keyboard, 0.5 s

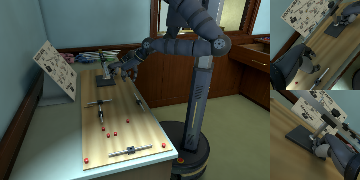R -178 508 1151, -34 93 -12, -90 -36 -25, 0, tips 34 67 99, 20 42 63, 5 40 64, -10 37 58, -22 37 54. L -36 405 898, 1 100 1, 100 0 -7, 20, tips 15 -22 124, 15 -71 125, 6 -43 74, -10 -40 66, -21 -39 60. Base. Camera 1298, 0 46 89, 100 1 0

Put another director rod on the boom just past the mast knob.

R> thumb 1 0 0 L> d47 f40 s69 k1 q18
